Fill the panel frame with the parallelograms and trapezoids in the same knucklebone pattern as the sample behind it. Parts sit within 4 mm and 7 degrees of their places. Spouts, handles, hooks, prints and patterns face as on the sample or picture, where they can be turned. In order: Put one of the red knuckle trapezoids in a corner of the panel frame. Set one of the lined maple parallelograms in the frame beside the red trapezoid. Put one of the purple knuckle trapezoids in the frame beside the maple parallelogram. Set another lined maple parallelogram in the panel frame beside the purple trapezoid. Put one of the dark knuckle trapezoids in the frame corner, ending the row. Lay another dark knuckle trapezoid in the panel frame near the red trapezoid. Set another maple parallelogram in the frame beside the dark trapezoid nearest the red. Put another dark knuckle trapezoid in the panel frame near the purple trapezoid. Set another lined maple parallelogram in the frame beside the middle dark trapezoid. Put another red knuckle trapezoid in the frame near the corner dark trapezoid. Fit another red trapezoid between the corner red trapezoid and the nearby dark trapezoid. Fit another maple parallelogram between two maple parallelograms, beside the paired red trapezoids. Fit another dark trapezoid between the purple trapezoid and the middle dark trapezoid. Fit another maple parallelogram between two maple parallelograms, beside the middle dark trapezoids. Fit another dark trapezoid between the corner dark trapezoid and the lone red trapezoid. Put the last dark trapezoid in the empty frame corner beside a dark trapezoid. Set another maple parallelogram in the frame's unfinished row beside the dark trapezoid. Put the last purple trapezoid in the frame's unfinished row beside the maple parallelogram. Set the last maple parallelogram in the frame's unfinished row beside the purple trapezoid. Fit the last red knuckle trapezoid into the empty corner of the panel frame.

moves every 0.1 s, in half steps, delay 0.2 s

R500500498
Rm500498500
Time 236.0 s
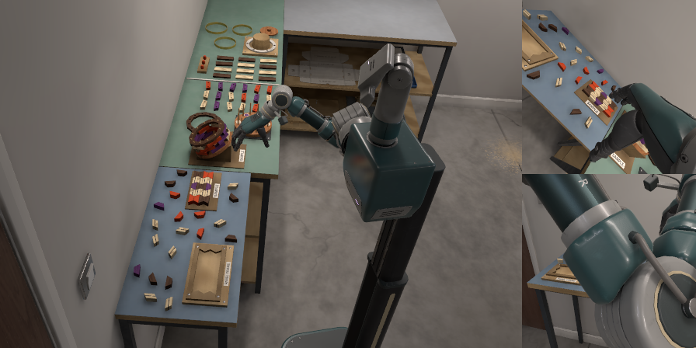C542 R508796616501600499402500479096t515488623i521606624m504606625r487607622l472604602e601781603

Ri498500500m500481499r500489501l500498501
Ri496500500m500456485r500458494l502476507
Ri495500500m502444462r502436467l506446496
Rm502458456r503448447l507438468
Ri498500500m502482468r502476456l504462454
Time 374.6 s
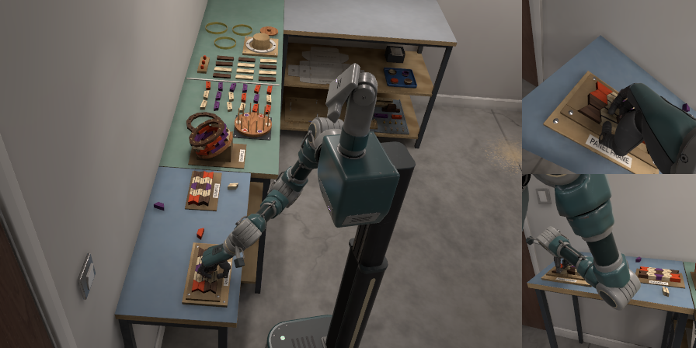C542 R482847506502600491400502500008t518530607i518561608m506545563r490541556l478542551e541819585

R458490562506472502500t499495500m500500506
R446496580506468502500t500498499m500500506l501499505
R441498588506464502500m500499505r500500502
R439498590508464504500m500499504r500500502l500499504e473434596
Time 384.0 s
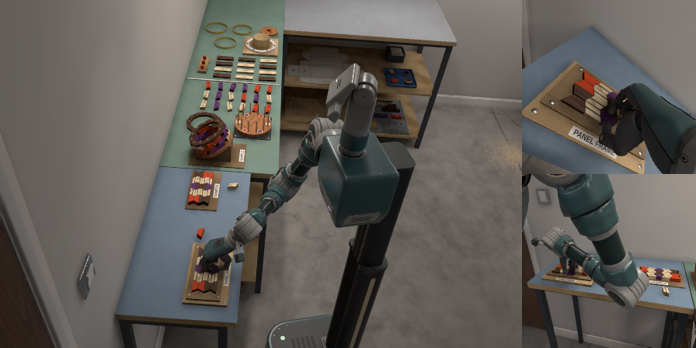C542 R482848515502600496400502503008t518530607i518561609m506545562r490543556l478542551e541817590

R510492580502530502500t499496500m500499508r500498507l501498506e524492546
R511498602502536502500t499499499m500500507l501500504e536488558
R513498614502540502500m500500505r500500504l501500502e544486560
R513498616502542500500t500500499r500500502l500500502e546482560
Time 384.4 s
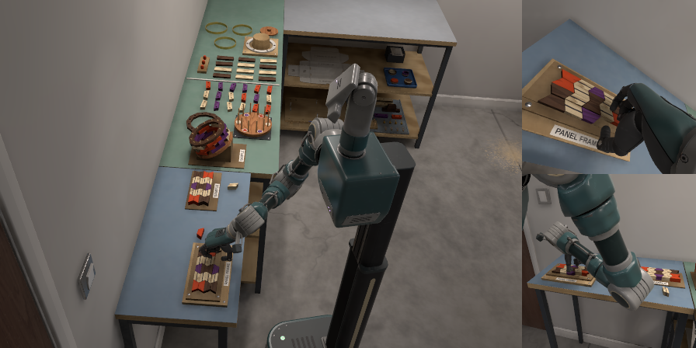C542 R483843525501600496402502519019t517523607i517570608m506543569r490541560l478540554e543817594

R513500616502542500500r500500502e546478558
R513500616502542500500i500499500r500500502e544476556
R513498616504542500500l500500501e544474554
R513498616504540500500r500500501e542472550
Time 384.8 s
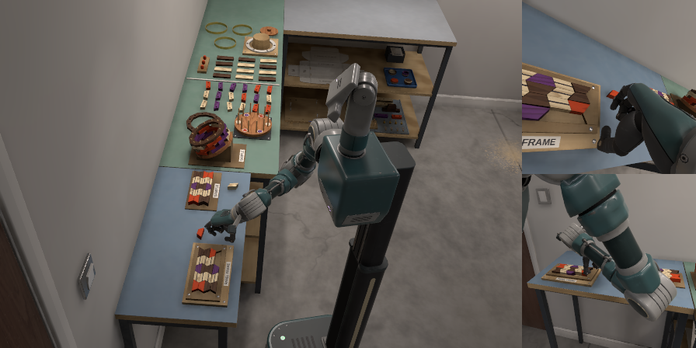C542 R485843548500600497411501546019t517523606i517571607m506543574r490541564l478540558e552813607

R511498614504540502500l501500501e542470548
R511500616502542502500e542470544
R511498616502542500500e540470538
R513498616502542500500l500499501e538472534
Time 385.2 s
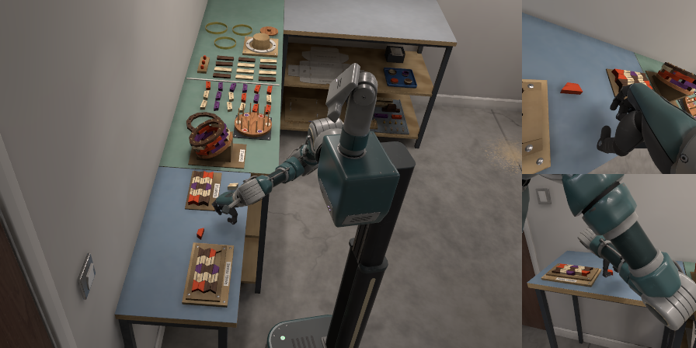C542 R487843569499600498425501566019t517523606i517570607m506543574r490541566l478540559e561808617

R513500614504542500500e536474528
R511510614504542500500e534480520
R511518612502540498500e530486512
R511524602502540498500e524494504
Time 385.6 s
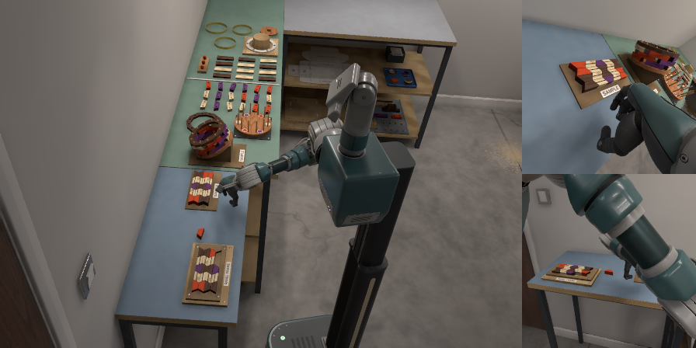C542 R489843593498600499448500585019t517523606i517570607m506543574r490540566l479539560e569802624

R510522586502536500500e514498500
R506516562502530500500e506502496
R504512540502522500500e500504496
R504504518502512500500
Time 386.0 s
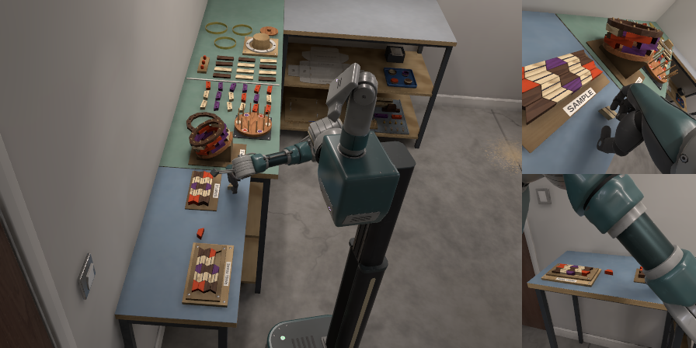C542 R491847615500600501474499596019t517523606i517570607m506543574r490540566l478539560e574800625

R502500506
hold
hold
hold
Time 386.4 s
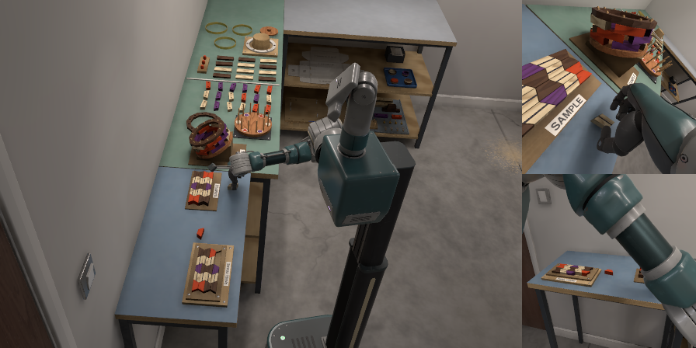C542 R491849623500600502486498599019t517523606i517570607m506543574r490540566l478539560e574801625

hold
hold
R500500496
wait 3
R502510500t501505500i501495500
R502522500500498500500
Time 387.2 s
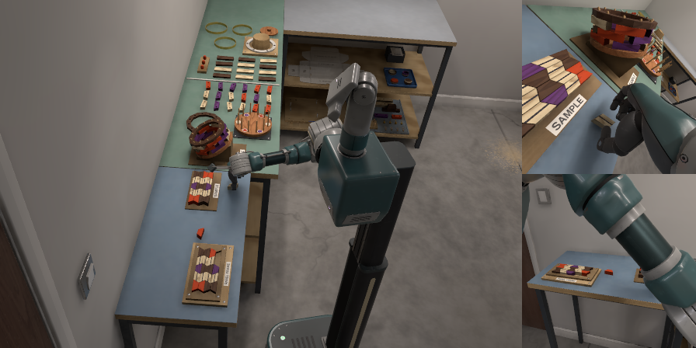C542 R491850622500600502486498599019t517523606i517570607m506543574r490540566l478539560e573801625

R502522498i500495500
R500512498t500502500i500495500
R500504498i500495500
Rt500502500i501495500
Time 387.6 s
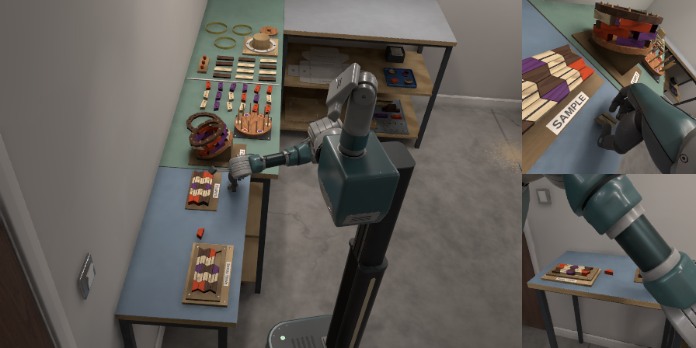C542 R491853623500600502485498599012t518527606i518565608m506543574r490540566l478539560e574801624

Rt500503500i501495500
Rt500504500i501495500
Rt500502500i500499500
R502498498t500502498i500498498l500500499
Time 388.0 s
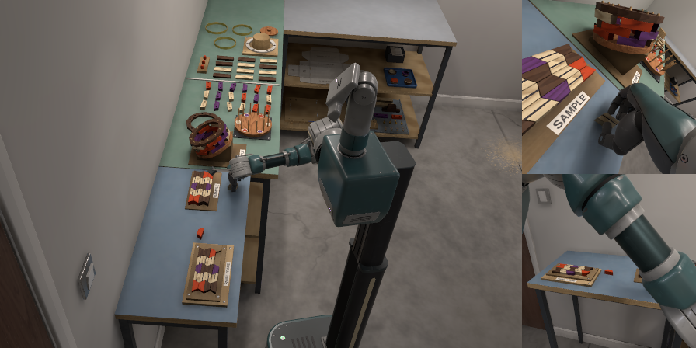C542 R491853623500600502485498599007t517530607i518560608m506543574r490540566l478539560e574802624

R502488498t501504497i501495497m500500497r500500497l501500498
R502472498t501505497i501493496l501501497
R500458490500494500500m500500497r500500497
R500450480500488500500m500500497r500500497l501501497
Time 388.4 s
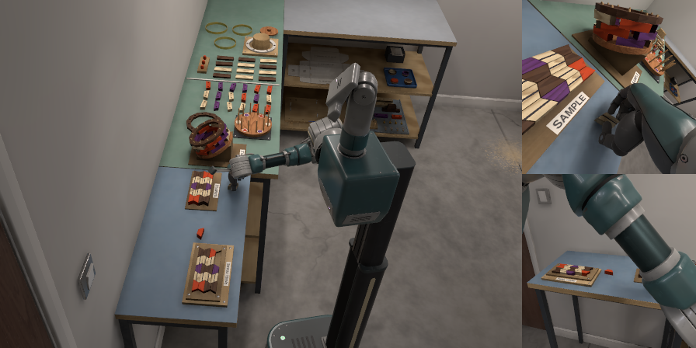C542 R491852623500600502485498599006t518531607i518560608m506543572r490540564l479539559e574802624

R498452458500478500500t499505497m500500497e496482518
R496460436500470500500m500500497r500500497l500500498e492484516
R495476412498462500500m500500497r500500497l500500498e486494508
R493490396498458502500e480506498
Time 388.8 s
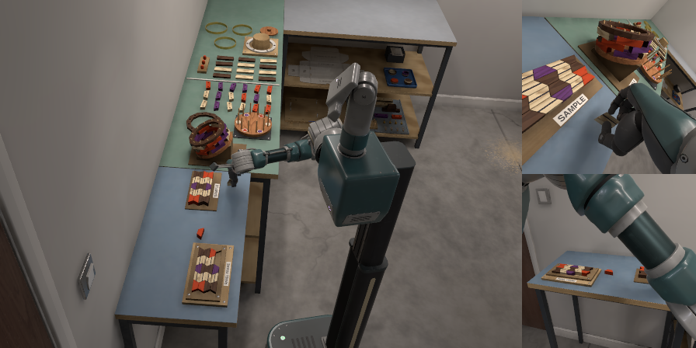C542 R491844619499600502478498597006t518531607i518560608m506543569r490540561l479540555e574799626

R491498388498456502500m500500497r500501497l500501498e476512492
R491500386498456502500e472514486
R491500386498458502500e468518482
R493502386498458500500m500501498r500501499l500501498e466520478
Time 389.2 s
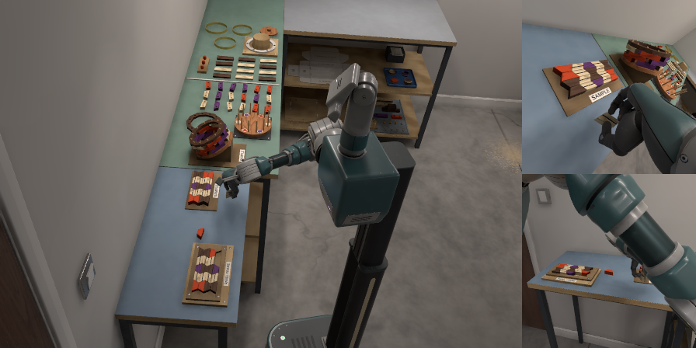C542 R489841597498600500448499586006t518531607i518560608m506543565r490541558l479540553e569800626

R493502388498456500500
R493500388498456500500
R493500386498456500500r499501499
R491500386496458500500
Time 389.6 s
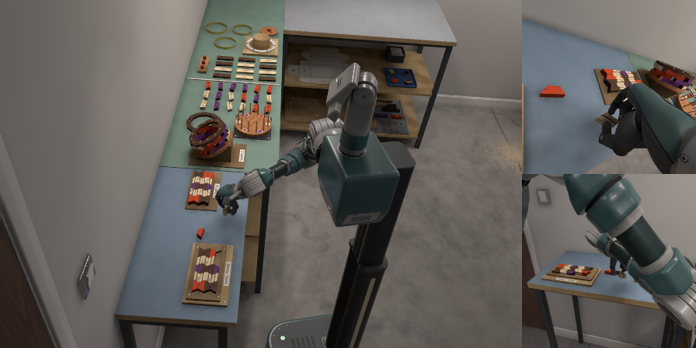C542 R487841574498600499425499566007t518531607i518560608m506544563r490542557l478541551e562804621

R491500388496458500500e458522462
R493500388498456500500e456518462
R493502390498456500500e458516460
R493506392496456500500e462516458
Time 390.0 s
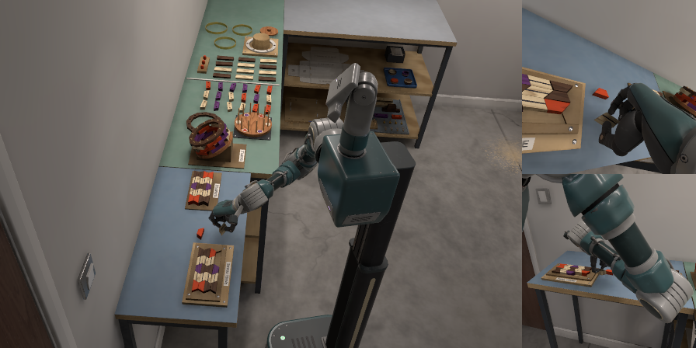C542 R486841552499600497409500541007t518531607i518560608m506544563r489543556l478542551e554810612

R495512402496460500500e466512464
R496514416498462500500
R496514438498470500500
R498510458498478500500
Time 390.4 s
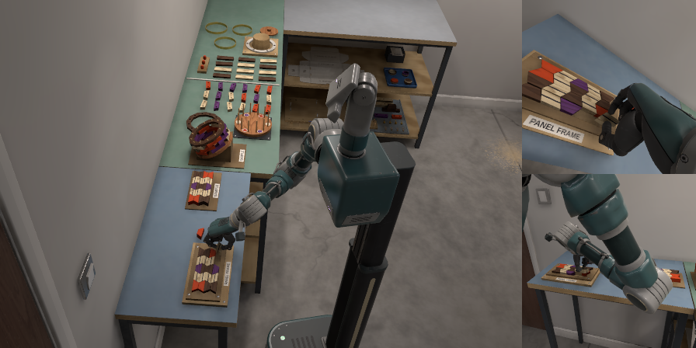C542 R484843531500600495401501513007t518531607i518560608m506544563r489543556l478542551e546813604

R500506478498488500500
hold
hold
hold
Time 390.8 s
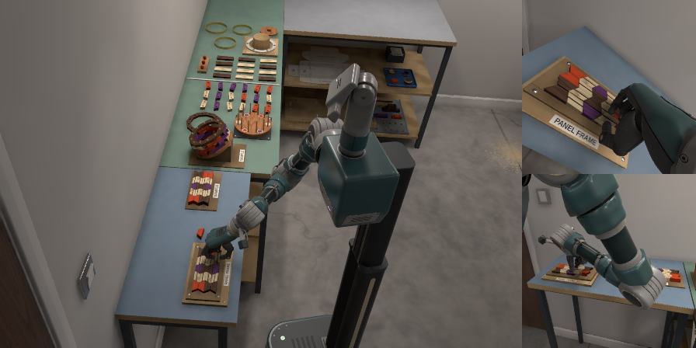C542 R483845523501600495400501499007t518531607i518560608m506544563r489543556l478542551e543814600

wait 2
R504498500498500500500
R506498500
R504502500
R502508498
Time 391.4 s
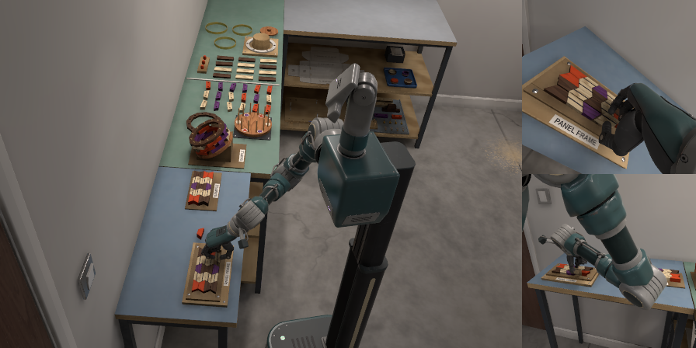C542 R484844524501600494400501499007t518531607i518560608m506544563r489543556l478542551e543814601

R498510498
R496508496
R496506496
R498508498
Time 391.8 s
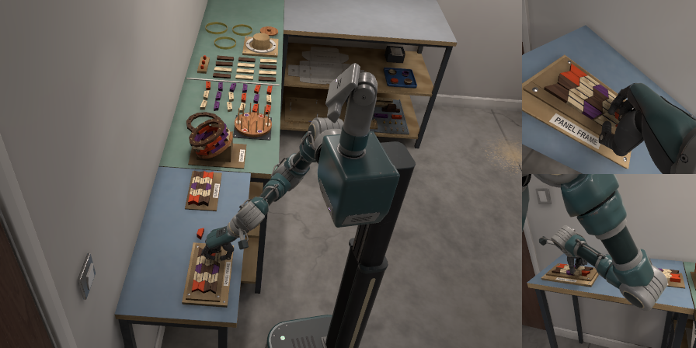C542 R484846524501600494400501499007t518531607i518560608m506544563r489543556l478542551e543814601

R502508498
R502508500
hold
R502502498
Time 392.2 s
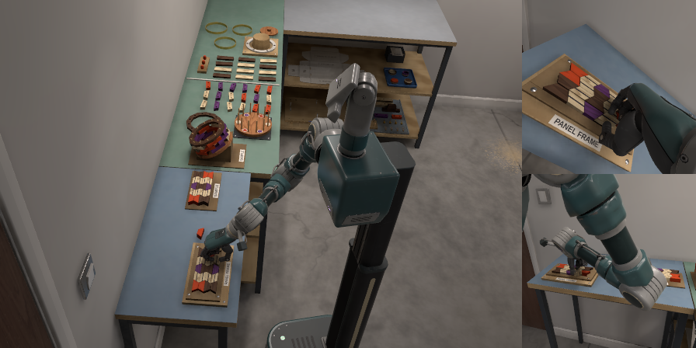C542 R483848523501600494400501499007t518531607i518560608m506544563r489543556l478542551e544814601

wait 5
R504500500
hold
Rt498505496m500501500
hold
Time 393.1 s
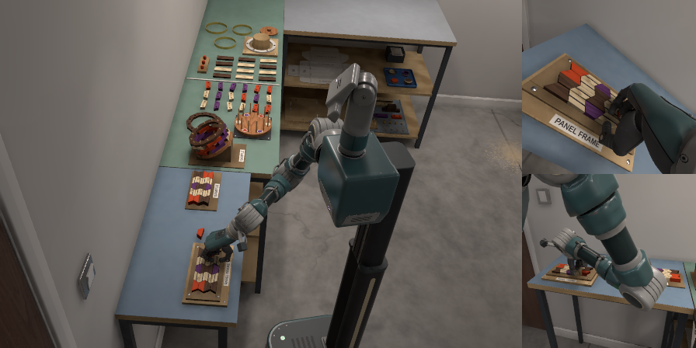C542 R483848523501600494400501499007t518531607i518560608m506544563r489543556l478542551e544814601

hold
R502502498498500500500t499503498i501495498
R502502498496500500500t500501499i500498499
R502496498t500499500i500501500
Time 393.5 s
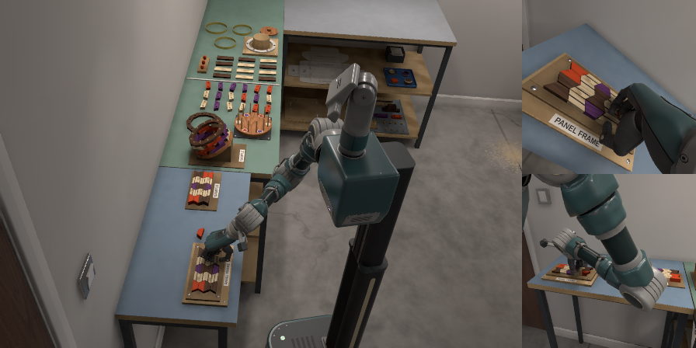C542 R483848523501600494400501499007t517531607i518561608m506545563r489543556l478542551e544814601

R502488500498500500500t501498500
R496476506500502500500t500497501i500502500
R492470520502504500500t500494501i499507500m500499504r500498502l500499501
R482476540504506500500t499493500i499509499m500498507r500498506l501498505
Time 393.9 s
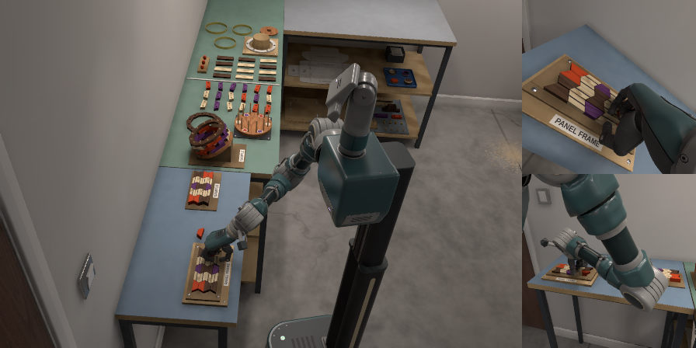C542 R483848523501600492400501499008t517531607i518561608m506545563r489543556l478542551e544814601

R472490558504506502500m500498507r500500505l500499504e492476542
R466500574506506502500t500498499m500499507r500500503l500500505e496468552
R462504582506508502500t500500499i500501500r500500502l501499504e500466556
R460512584506508502500r500500502l501499504
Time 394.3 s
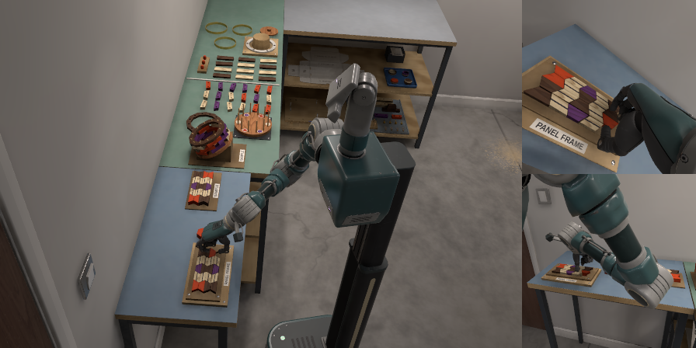C542 R479844531501600493400501503018t517523607i517569607m506543569r490541561l478540554e543811606

R462520580506508502500m500501502r500500502
R466524574506508502500r500500502
R470520562504508502500r500500502
R478516546504506502500
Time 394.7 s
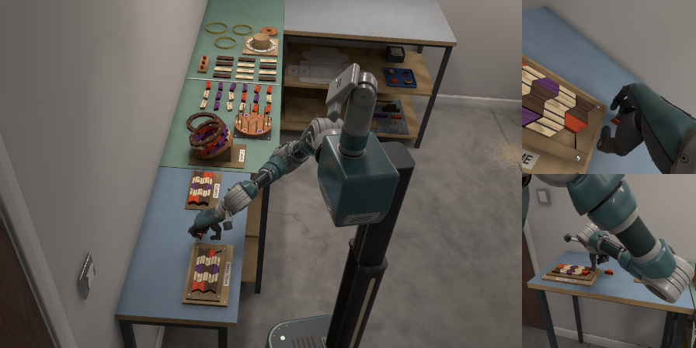C542 R471846548499600497400499508019t517523606i517570607m506543573r490541563l479539559e543805616

R488512530504504500500r500500501
R496506514r500499501
hold
R502498498
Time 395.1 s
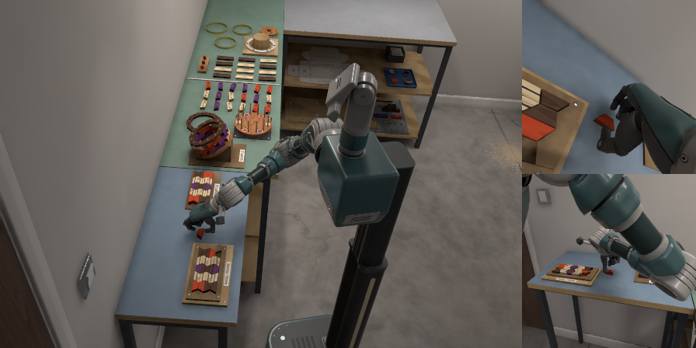C542 R466850557499600500401499512019t517523606i517570607m506544574r490541565l479539559e544802619

hold
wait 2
R502508498500500502500t500503500i500497500
R502518498t500505500i500495500
R502520498
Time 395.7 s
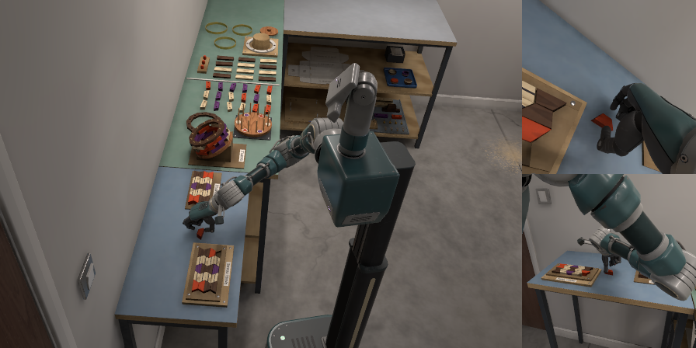C542 R465850559499600500401499512019t517523606i517570607m506544574r490540566l479539559e544802620

R500510498t501503500i501495500
R502504498i501495500
Rt501502500i501495500
Rt500502500i500495500
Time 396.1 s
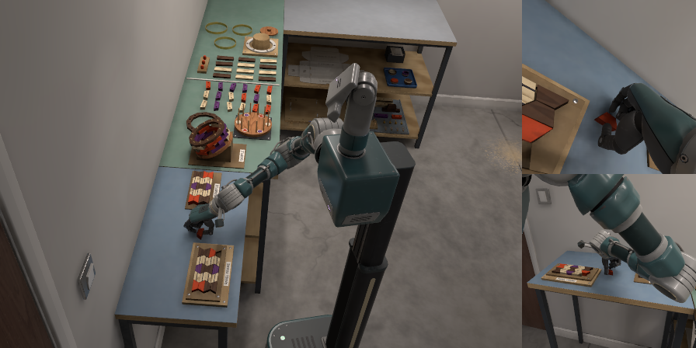C542 R465853558498600500401498513012t517528606i517566608m506544574r490540566l479539559e545803619

Rt500503500i500495500
Rt499504500i500495500
R502496500t500500499i500499499
R502488500t500503498i501497498m500500498r500500499l500500499
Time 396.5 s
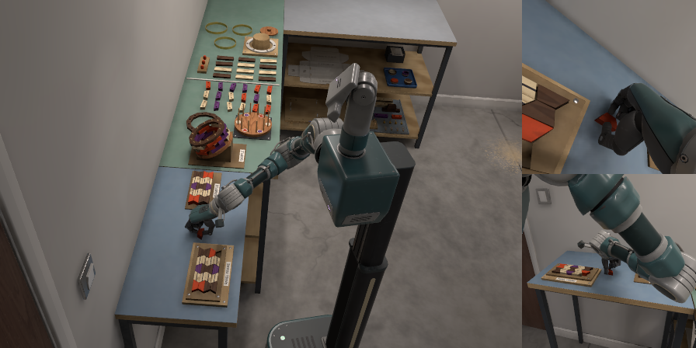C542 R465853558498600500401498513007t518530607i518560608m506544574r490540566l479539559e545803619

R502474498t501504497i501496497m500500497r500500497l501500497
R506458492t501506497i501494497m500500497e488488510
R514450482498498500500t500506497i501492496m500500497r500500497
R526452464498494500500m500500497r500500497l501501498
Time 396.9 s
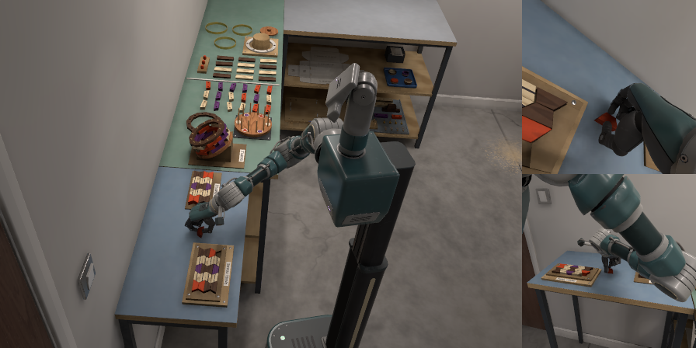C542 R465850558498600500401498513007t518531607i518561608m506544572r490540564l479539557e545803619

R538460446496492498500m500500497l501500498
R552480426496490498500m500500497r500500497l500500498
R560498416496490498500m500500497r500501497l500500498
R562512416496488498500
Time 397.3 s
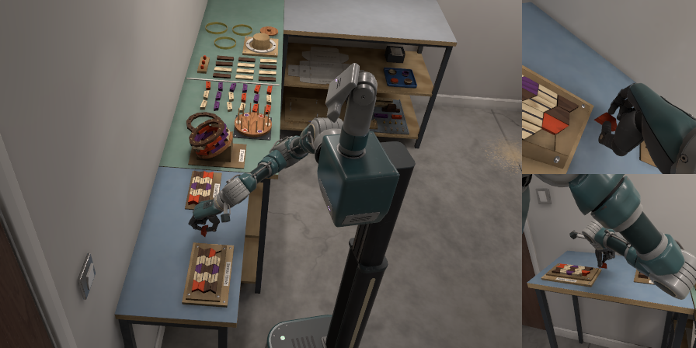C542 R471841551499600498400499509006t518531607i518560608m506544569r490540561l479540555e543802619

R554514426496490498500m500500497r500501498l500501498
R540514446496492498500e506516478
R526512464498494498500m500500497r500501498
R512506482498496500500
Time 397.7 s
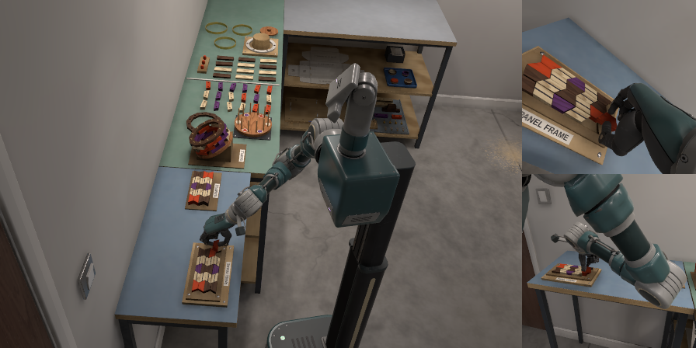C542 R482843535500600495400500501006t518531607i518560608m506544565r490541558l479540553e545809611

Rm500501499r500501499l500501499
hold
hold
R502500502496498498500r500501499
R502500506490498496500
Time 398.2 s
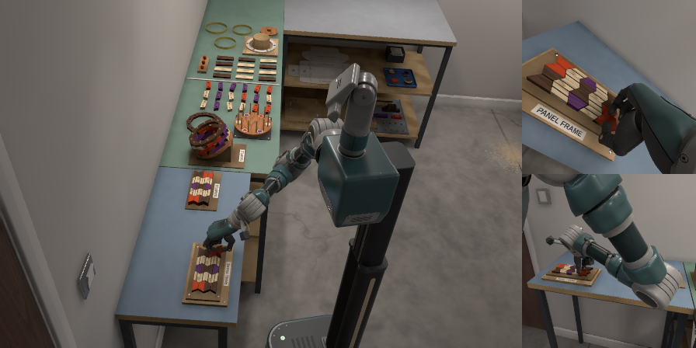C542 R484844532500600494400500499007t518531607i518560608m506545563r490542557l478541551e545810609

R500498508488498498500
R500498504492498498500
R502500500
R502504498
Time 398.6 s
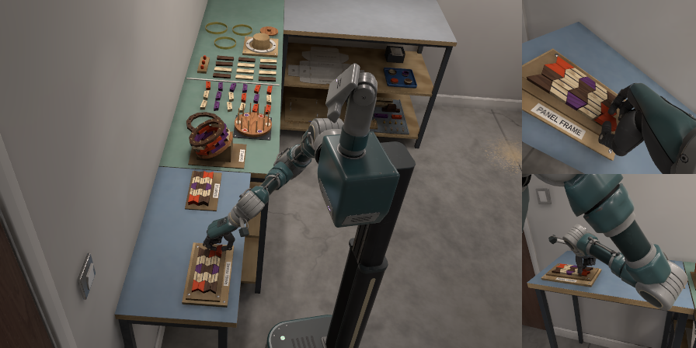C542 R484845533502599489400502498007t518531607i518560608m506545563r490543556l478541551e546809612

R500508496
R498510494
R498508494
R500508496
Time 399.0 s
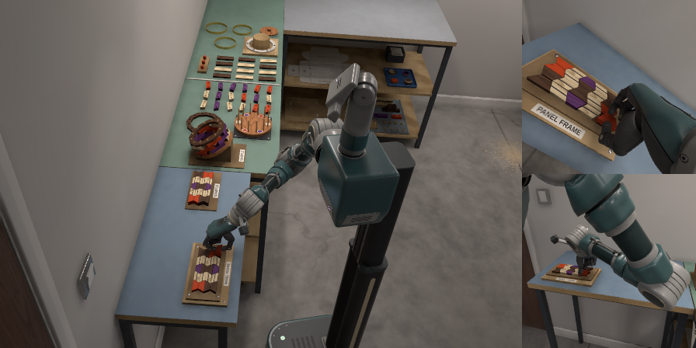C542 R484845533503599488400503497007t518531607i518560608m506545563r490543556l478541551e547808612

R500506498
R502508500
R502508500
hold
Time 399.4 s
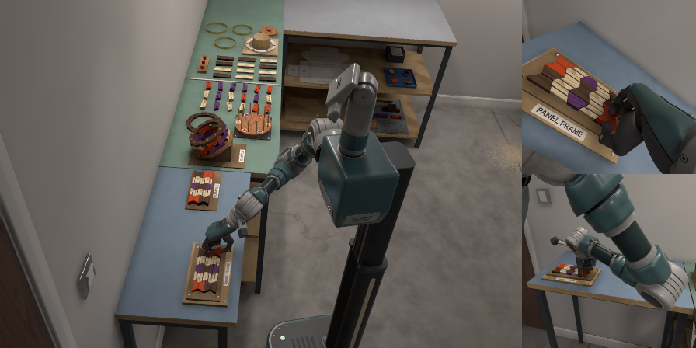C542 R483847532503599488400503497007t518531607i518560608m506545563r490543556l478541551e547809612

R502502498
hold
hold
R502502498498500502500i501493497
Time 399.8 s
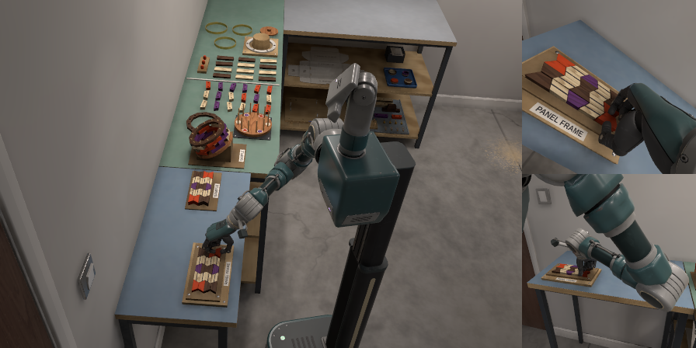C542 R483848532503599488400503497007t518531607i518560608m506545563r490543556l478541551e547809612

R502502498496500502500t500503499i501497499
R502496500t500499500i500501500
R502486498
R502472500t500498500i499502500
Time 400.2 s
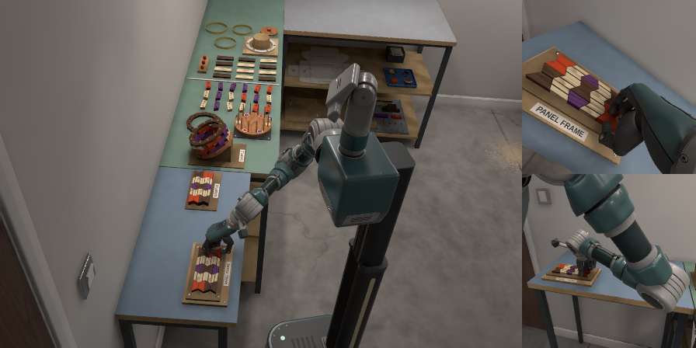C542 R483849532502599486400502497007t518531607i518560608m506545563r490543556l478541551e548809612

R502458502502502500500t500495500i499506500m500499503r500499502l500499501
R500442510506500502500t499492500i499509500m500500506r500499504l500499503
R500434518508500502500t499495499m500500506r500497505
R498436534510500502500m500500506r500499506l501499506e472474524
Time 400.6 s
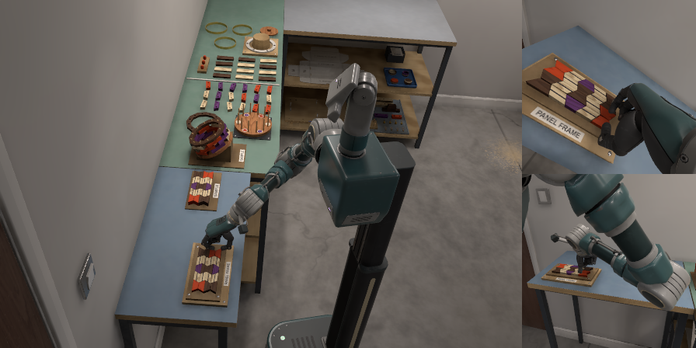C542 R483843533502599487400502498012t518527607i517564608m506544565r490542557l478541552e547808612

R498442544512500500500m500499505l500500504e476468532
R496448548514500500500m500499504r500500504
R498452544512500502500l500500502
R500464532510500502500r500500502l501499502
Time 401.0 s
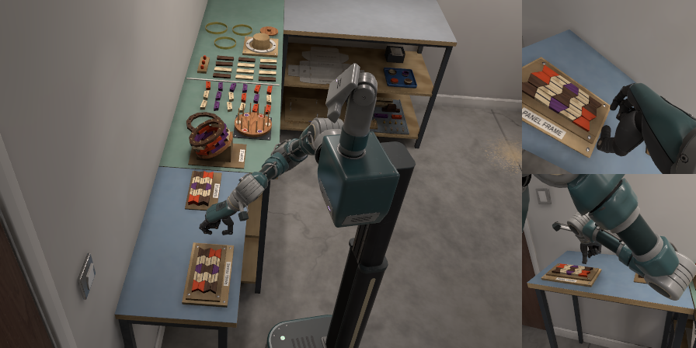C542 R482830541501600494400501498019t517523606i517570608m506544572r490541563l478540557e542804616

R500476520m500500501
R500490508504500500500
hold
hold
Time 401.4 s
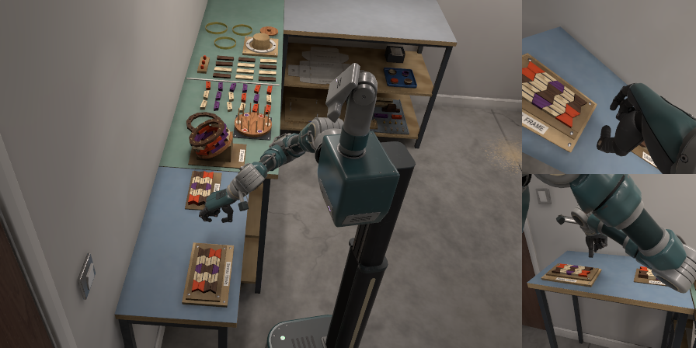C542 R481824547500600499400500498019t517523606i517570608m506544574r490540566l479539559e540800620

hold
hold
hold
hold
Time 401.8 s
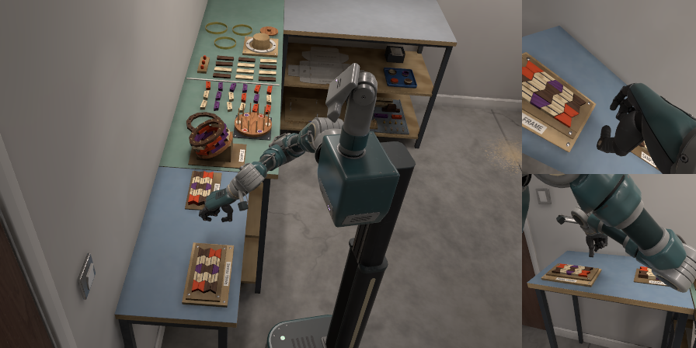C542 R481824547500600500400500498019t517523606i517570608m506544574r490540566l479539559e539800620

hold
hold
hold
hold
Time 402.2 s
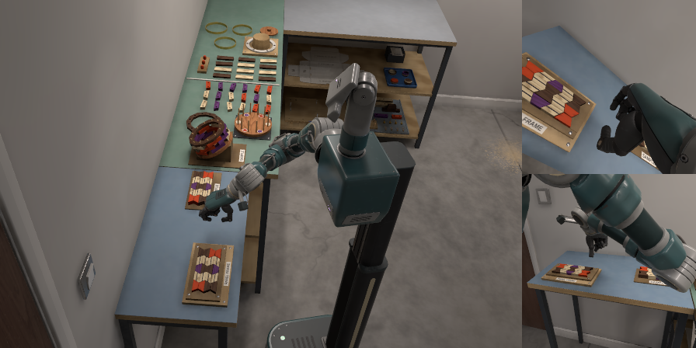C542 R481824547500600500400500498019t517523606i517570608m506544574r490540566l479539559e539800620

done
